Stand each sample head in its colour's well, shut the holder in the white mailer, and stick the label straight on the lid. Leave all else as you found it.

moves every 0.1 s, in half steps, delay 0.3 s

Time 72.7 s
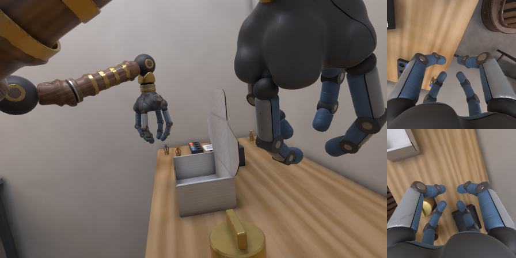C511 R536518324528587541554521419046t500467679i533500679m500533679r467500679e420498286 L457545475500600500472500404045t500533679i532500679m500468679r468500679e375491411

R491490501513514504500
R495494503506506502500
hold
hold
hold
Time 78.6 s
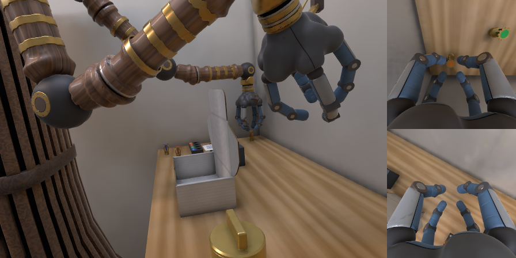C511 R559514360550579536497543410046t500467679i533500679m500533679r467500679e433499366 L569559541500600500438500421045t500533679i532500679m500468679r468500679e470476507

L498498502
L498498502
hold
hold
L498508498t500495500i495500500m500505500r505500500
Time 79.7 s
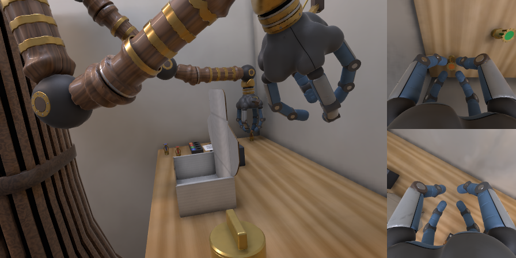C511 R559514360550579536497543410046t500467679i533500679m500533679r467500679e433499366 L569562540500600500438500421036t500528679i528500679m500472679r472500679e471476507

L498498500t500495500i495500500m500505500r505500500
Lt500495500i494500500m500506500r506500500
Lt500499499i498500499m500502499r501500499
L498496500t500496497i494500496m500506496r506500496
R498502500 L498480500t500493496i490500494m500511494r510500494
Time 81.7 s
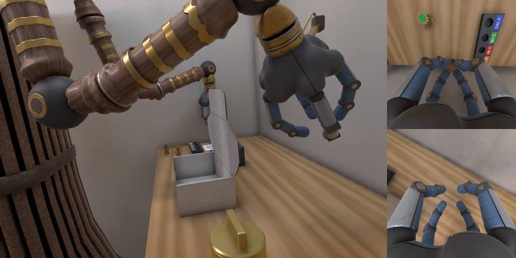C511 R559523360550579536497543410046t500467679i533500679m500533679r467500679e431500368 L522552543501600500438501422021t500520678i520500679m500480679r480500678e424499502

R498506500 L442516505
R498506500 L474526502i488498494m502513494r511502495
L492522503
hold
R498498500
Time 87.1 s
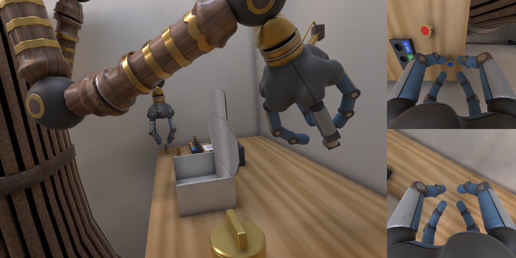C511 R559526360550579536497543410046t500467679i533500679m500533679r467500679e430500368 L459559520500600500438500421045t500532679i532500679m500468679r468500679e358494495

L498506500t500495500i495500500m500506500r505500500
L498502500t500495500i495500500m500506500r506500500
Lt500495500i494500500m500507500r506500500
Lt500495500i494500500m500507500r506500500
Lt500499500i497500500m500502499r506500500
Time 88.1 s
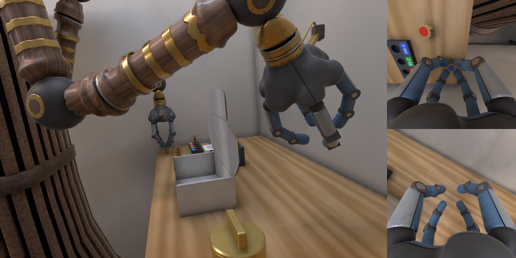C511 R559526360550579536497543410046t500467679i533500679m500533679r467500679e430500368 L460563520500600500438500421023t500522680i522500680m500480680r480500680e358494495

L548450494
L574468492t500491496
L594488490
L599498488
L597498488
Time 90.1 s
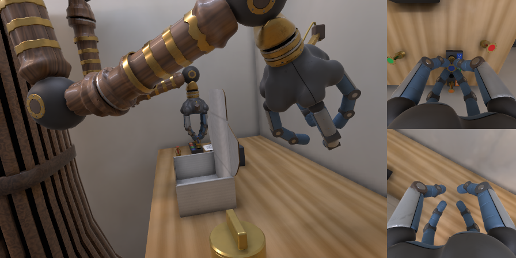C511 R559526360550579536497543410046t500467679i533500679m500533679r467500679e430500368 L499558515500600500438500421020t500521679i521501679m500481679r481500679e397502497

hold
hold
hold
L498500502t500493496i491498495m501510495r509501495
Lt500498499i497499499m500504499r503500499
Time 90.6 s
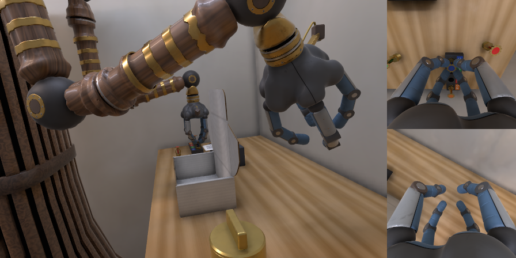C511 R559526360550579536497543410046t500467679i533500679m500533679r467500679e430500368 L499562515500600500438500421020t500521679i521500679m499481679r481500679e396502497

Lt500501500i501500500m500499500r499500500
Lt500501500i501500500m500499500r499500500
L498500500t500502500i502500500m500498500r498500500
Lt500502500i502500500m500498500r498500500
Lt500506499i506500499m500493499r494500499
Lt500510500i510500500m501489499r490500500
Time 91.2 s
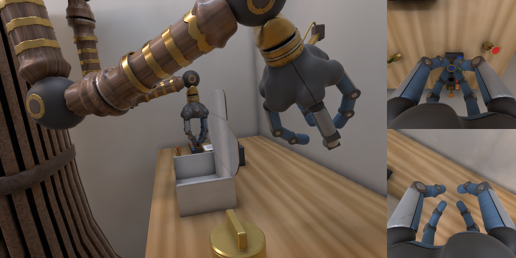C511 R559526360550579536497543410046t500467679i533500679m500533679r467500679e430500368 L499562515500600500438500421023t500522679i522500680m499479680r479500679e396502497

Lt500508500
Li506500500
hold
hold
hold
L498498500
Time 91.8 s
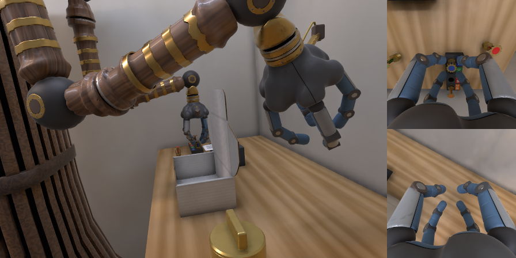C511 R559526360550579536497543410046t500467679i533500679m500533679r467500679e430500368 L499562515500600500438500421044t500532679i531500679m500469679r470500679e396502497

L498494500
L498480500
L494468498
L473468486
L447478470
L430488459
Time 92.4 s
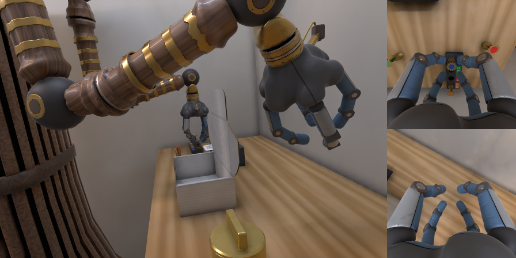C511 R559526360550579536497543410046t500467679i533500679m500533679r467500679e430500368 L499559515500600500438500421046t500533679i533500679m500467679r468500679e396502497

L424496454500502500500
L426500456
L437504461
L460514477
L483524491
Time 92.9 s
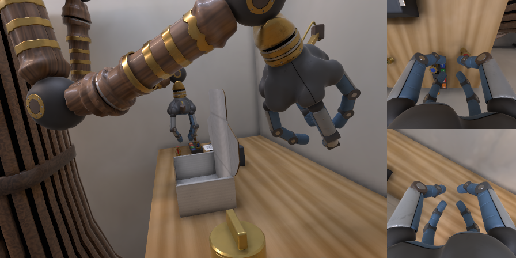C511 R559526360550579536497543410046t500467679i533500679m500533679r467500679e430500368 L483555505501600500438501422046t500533679i533500679m500467679r468500679e382500497

L494518498
hold
hold
hold
L496510502t500496500i497500500m500503500r504500500
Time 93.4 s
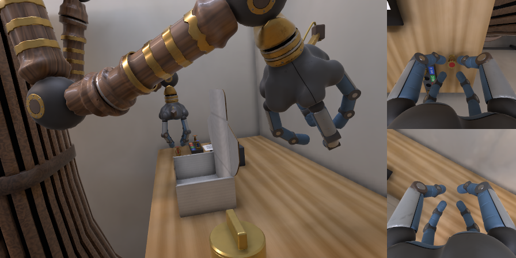C511 R559526360550579536497543410046t500467679i533500679m500533679r467500679e430500368 L476559500500600500438500422046t500533679i533500679m500467679r468500679e372498496

L496520502t500494500i495500500m500505500r506500500
L496520502t500494500m500505500
L498516502t500494500i495500500m500506500r506500500
Lt500494500i495500500m500506500r506500500
Lt500494500i495500500m500506500r506500500
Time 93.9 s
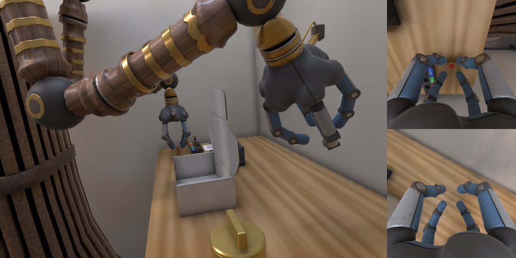C511 R559526360550579536497543410046t500467679i533500679m500533679r467500679e430500368 L475562501500600500438500422039t500528679i530500679m500470679r472500679e371498496

Lt500494500i495500500m500506500r506500500
Lt500494500i495500500m500506500r507500500
Lt500499499i495500500m500501499r507500499
L498500500t500497498i498500499m500504498r503500498
L498498500t500494496i493500496m500509495r507500495
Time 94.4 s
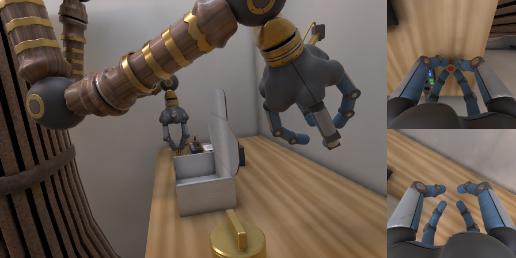C511 R559526360550579536497543410046t500467679i533500679m500533679r467500679e430500368 L475563501500600500438500422024t500520680i523500679m500477680r479500680e371498496

L498480500t500490496i489500494m500513494r511500494
L500460504t500490495i487500493m500515493r513500493
L510448521r512500494
L522446542
L537466563r509500495
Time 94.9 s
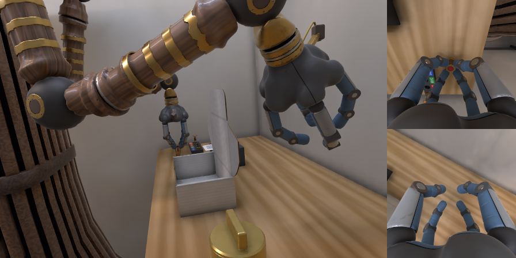C511 R559526360550579536497543410046t500467679i533500679m500533679r467500679e430500368 L475561501500600500438500422021t500519679i522500679m500478679r482500679e371498496

L550488578m502507496r505502497
L553498586i497499499m500504498
L551500586
L547500584t500495498i498500499m499503498r505504497
L542502575
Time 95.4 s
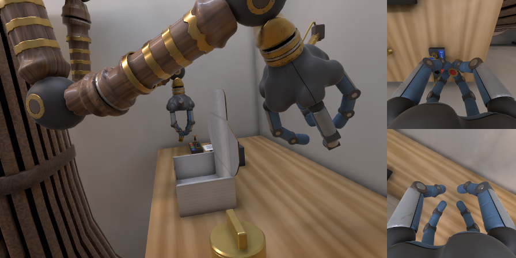C511 R559526360550579536497543410046t500467679i533500679m500533679r467500679e430500368 L485552516500600499438500422008t500514677i513500675m501487676r488498676e382500497

L528514546
L510524519
L500518504t500495497r506505497
hold
Li500501500m499501499r504506498
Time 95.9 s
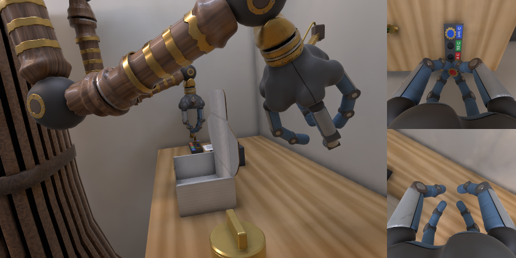C511 R559526360550579536497543410046t500467679i533500679m500533679r467500679e430500368 L496554534500600499438499422008t500514677i513500675m500486676r487498676e400502499

L498500500t500497499i502500501m499499501r502506499
hold
Lt500496498m499500500
L498500500502498498500
L498502498503496492500i498500499
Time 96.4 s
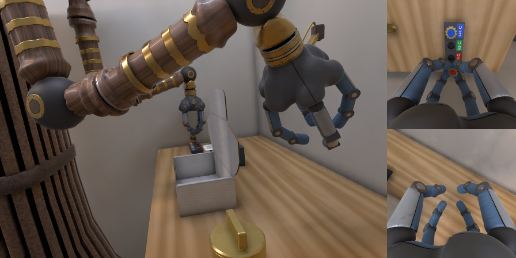C511 R559526360550579536497543410046t500467679i533500679m500533679r467500679e430500368 L496556535500600500438500422010t500514677i515500676m500485676r487499676e400502499

L498506498505492484500
L500508498506488477500
L500510498508486473500m500502499r504506498
L500510498508486471500t500495497i497500498m500503499r505506498
L500510498506488475500t500494497i495500497m501504498r506506497
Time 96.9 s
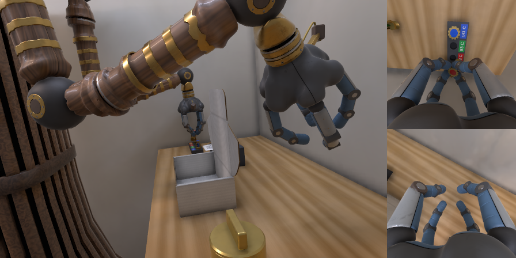C511 R559526360550579536497543410046t500467679i533500679m500533679r467500679e430500368 L497557535508600503442507419010t500514677i515500676m499485677r486499677e395502498

L500506498505492482500
L500504500503496488500
Lt500495498i498500499m499500500r505506498
Lt500497498i500500499m500498501r503505498
Lt500496498i498500499m500499501r504505498
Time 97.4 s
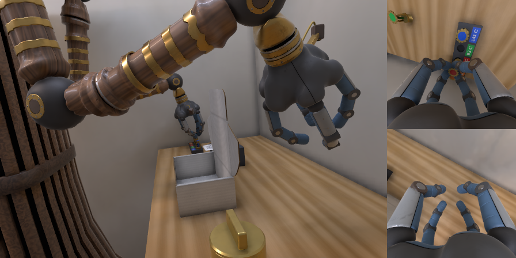C511 R559526360550579536497543410046t500467679i533500679m500533679r467500679e430500368 L498560534527596510453522414009t500514677i513500675m500486676r487499677e380500496

Lt500495497i497500498m500501500r506505497
L498500500502500500500t500494497i495500498m500507496
L500504500506500502500
L500512500506500502500m500505497
L500516500504500502500i496501498e503502508
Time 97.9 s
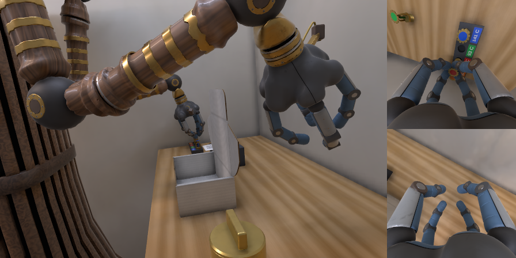C511 R559526360550579536497543410046t500467679i533500679m500533679r467500679e430500368 L498560535529595511454524414009t500514677i513500675m500485677r486499677e378500496

L498518500
L498518502
L498514502
L498504500
hold
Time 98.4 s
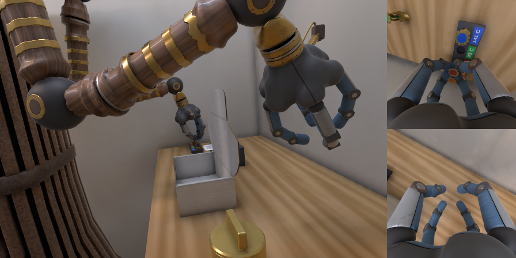C511 R559526360550579536497543410046t500467679i533500679m500533679r467500679e430500368 L499564535528595515454526415008t500514677i512500675m500487676r486499677e378500497

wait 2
L498500500t500498499i498500499m500502499r503503499
Lt500501500i499500500m500501500r501500500
Li501500500m500499500r499500500
Lt500502500i502500500m500498500r498500500
Lt500502500i503500500m500497500
Lt500503500i504500500m500496500r497501500
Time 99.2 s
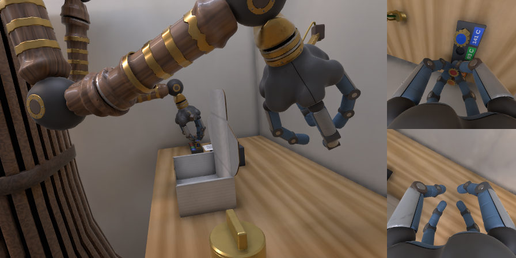C511 R559526360550579536497543410046t500467679i533500679m500533679r467500679e430500368 L499566535528595515454526415009t500515678i513500675m500487676r486499678e378500497

Lt500510500i511500502m500489501r489501500
Lt500514501i517500503m500485502r485501501
Li515500503
Lt500507501i509500502m500491502
hold
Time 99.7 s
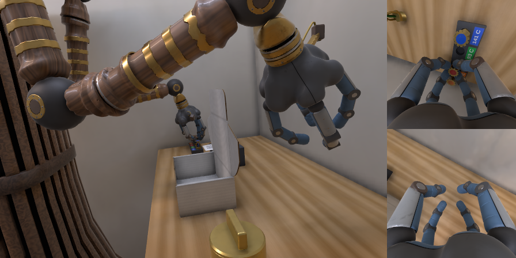C511 R559526360550579536497543410046t500467679i533500679m500533679r467500679e430500368 L499566535528595515454526415018t500520678i517500675m500482676r482500678e378500497

Li501500501r498500500
Li501500501
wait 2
L494492500
L492484499
L494474498
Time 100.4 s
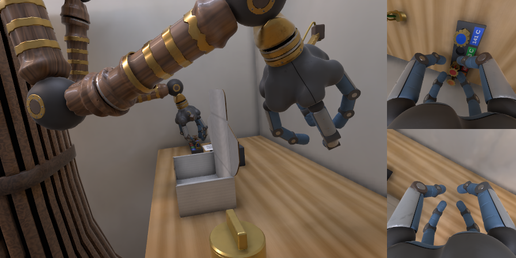C511 R559526360550579536497543410046t500467679i533500679m500533679r467500679e430500368 L499566535528595515454526415044t500532679i532500679m500469678r468500679e378500497

L500466498
L521460492498502504500
L547462484497504508500
L570476476495506512500
L584492471493508517500
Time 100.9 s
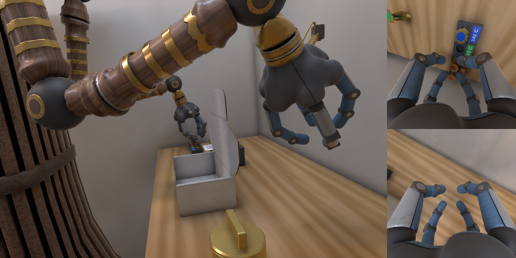C511 R559526360550579536497543410046t500467679i533500679m500533679r467500679e430500368 L498561534528595515454527415044t500532679i532500679m500469678r468500679e378500496

L590498469491508517500
L588496469491508517500
L586496469493508517500
L586496469493508517500
L582496471493508515500
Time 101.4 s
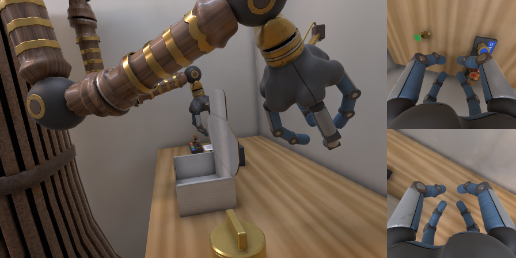C511 R560526360550579536497543410046t500467679i533500679m500533679r467500679e430500368 L517556527517598508446516417044t500532679i532500679m500469678r468500679e405502498

L572500474493508513500
L545512484497506508500
L520520494498502502500
L502514498
hold
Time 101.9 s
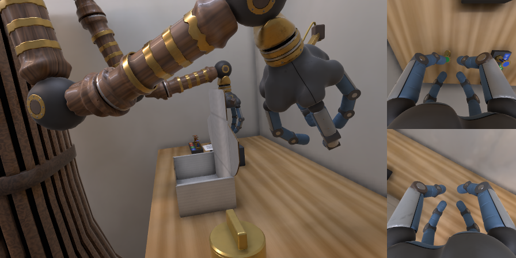C511 R559526360550579536497543410046t500467679i533500679m500533679r467500679e430500368 L538556519503600501439503421044t500532679i532500679m500468678r468500679e437496499

hold
hold
L496512504t500497500i497500500m500502500r502500500
L494524504t500495500i495500500m500504500r504500500
L494524502i495500500r504500500
